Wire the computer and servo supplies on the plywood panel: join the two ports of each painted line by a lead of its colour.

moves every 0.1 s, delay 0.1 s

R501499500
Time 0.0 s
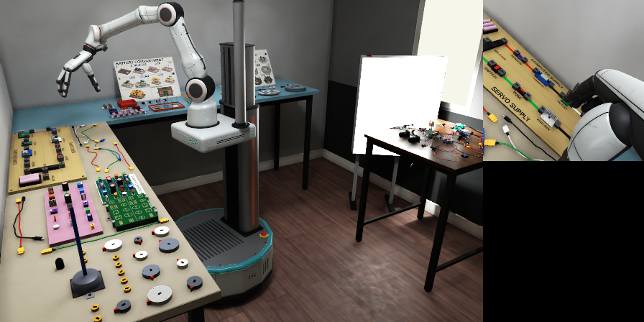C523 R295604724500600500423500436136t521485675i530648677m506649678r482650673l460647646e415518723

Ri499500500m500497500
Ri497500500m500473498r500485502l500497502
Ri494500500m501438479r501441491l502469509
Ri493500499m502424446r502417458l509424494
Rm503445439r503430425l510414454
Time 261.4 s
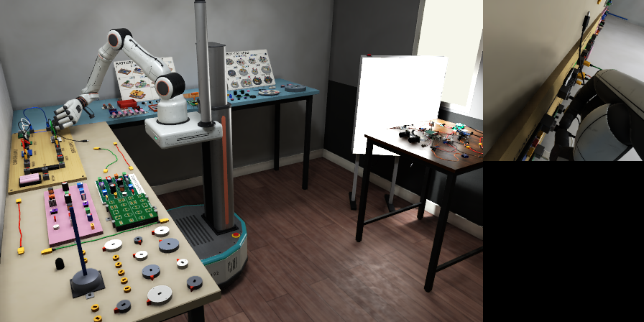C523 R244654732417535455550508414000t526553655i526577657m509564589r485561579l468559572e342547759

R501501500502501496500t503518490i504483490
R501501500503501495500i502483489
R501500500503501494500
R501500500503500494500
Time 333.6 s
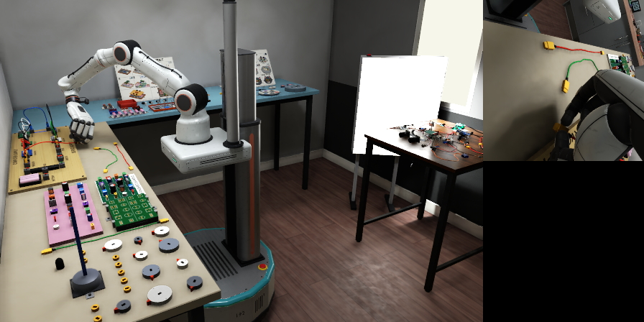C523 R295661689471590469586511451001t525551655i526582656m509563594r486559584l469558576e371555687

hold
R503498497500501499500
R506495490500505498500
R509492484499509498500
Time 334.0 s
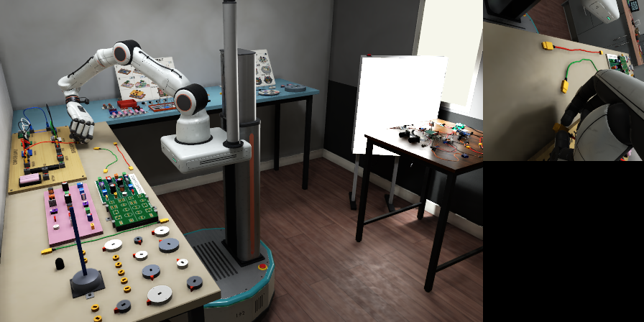C523 R297660686471591470584509447001t524551655i526582656m509563594r486559584l469558576e372553686

R509493484497512497500
R508496487495514496500l501500499
R507499490495515497500t501504498i501496498m500501498r500501498l501501498
R507500490496516498500t501505498m500501497r500501497
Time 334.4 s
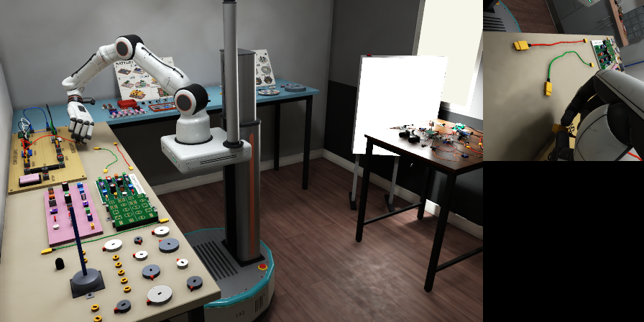C523 R299659682469591471573503431001t524551655i526582656m509563593r486560583l469558575e376548686

R508501489496516499500i501495498m500501497l500501498
R507502489496517500500t501506497m500500498r499501498
R507506491496516500500i501494497m500500498l500501499
R506511493497514499500t500507497
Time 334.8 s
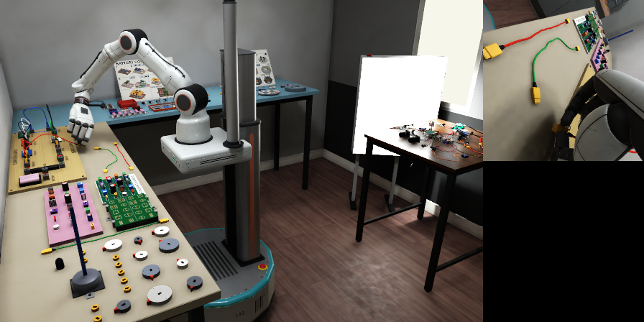C523 R302661677463590476551497414001t525551655i526582656m509564589r485561580l469560573e381542686

R503513496498510499500r500501499l500500499
R501511497499505498500t500505498i500496498
R497507497503501493500t500501500i500499500r500499500l501500500
R493504495507499488500t501499500i500501500r500499500l500500501
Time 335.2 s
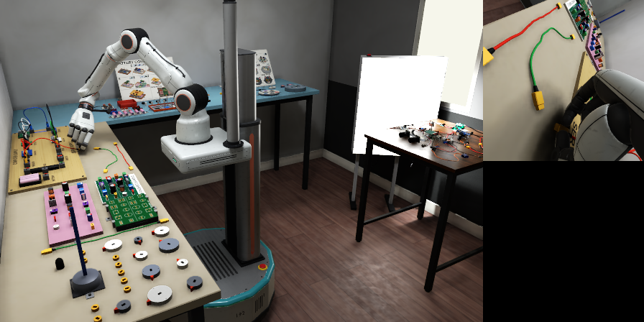C523 R302665677469593480545496411001t524551654i526583656m509564589r486560580l469560572e380543686

R493503495508498486500
R495502496509497485500
R498500498509497485500i500499500l501500500
R499500499508498485500
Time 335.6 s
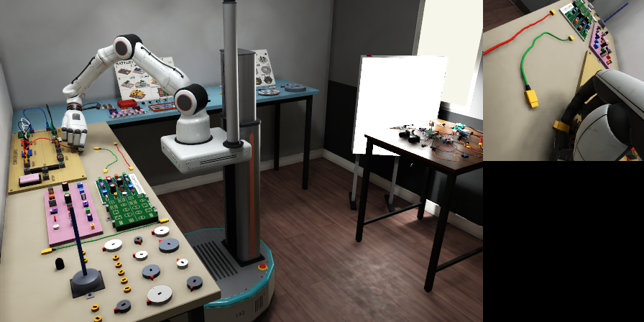C523 R301667676488599490547497412003t525549654i525584657m509564589r486560580l468559573e373550682

R499500499508498486500
R499500499508498486500i500498499
R500500499508498485500t500501500i501498499
R500500499507498487500
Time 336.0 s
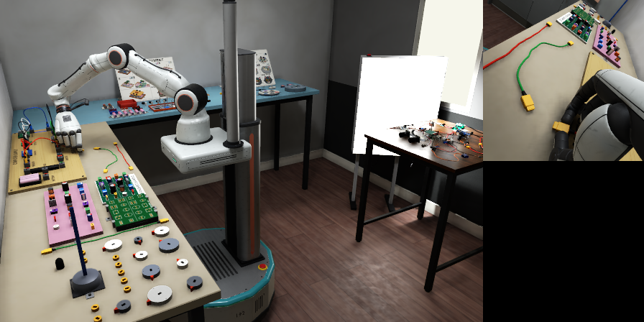C523 R302667676510599502548497412003t525549655i525584657m509564589r486560580l468559573e365561678

R500501499505499493500
hold
Rt499502500i500498499
Rt498502500
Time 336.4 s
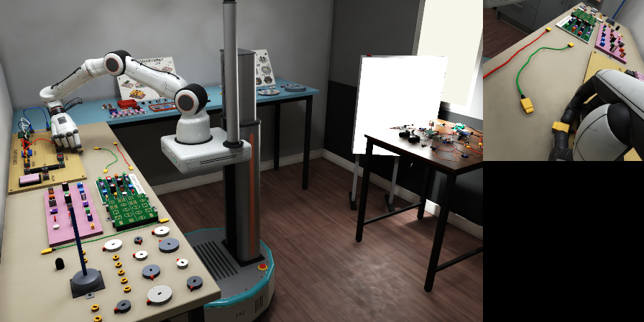C523 R302667676516598507549499413003t526549655i526584656m509564589r486560580l468559573e363564677

Rt498503499i500497499m500498516r500497514l502496512
Rt499509496i501492496m500498513r500497511l502496509
Rt501515493i503486493m500500506r500499504l501499504
Rt501518491i503483491m500500495r500500496l501501496
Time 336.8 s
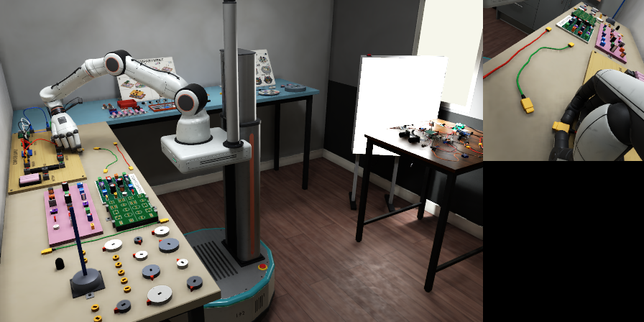C523 R302667677516598508548499413000t526551654i526582656m509562601r486557590l470556582e363564677

Ri503484492r500500496
R502498498m500500496r500501496l501501497
R502495497500500500500m500500496r500501496l500501497
R501491498m500500496r500501496l500501497
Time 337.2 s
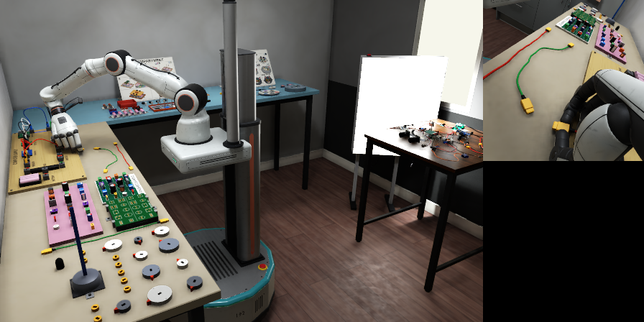C523 R302666676516598507548499412000t525552654i527582656m509562594r486558584l470557576e364564677

R501489499t501515493i501485492m500500496r500501496l500501497
R501492500t501511496i500489495m500501496r500501496l500501497
Rt501507497i501493497r500501497
Ri501493497m500502498r499502498l500501498
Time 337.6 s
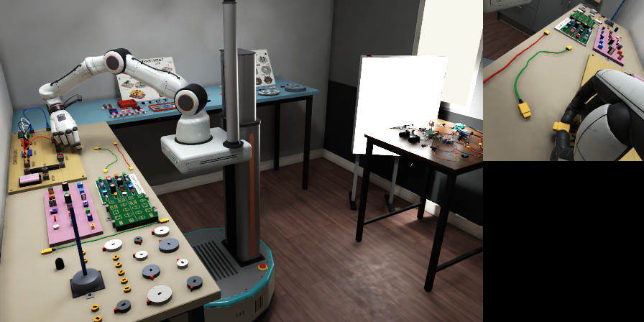C523 R302663676516598508548499413000t524551654i526582657m509563589r486559580l469559572e364562677

Rt501508497l500501499
R502498499i501492496r499502499
R501489496500500501500
R499479492499500502500
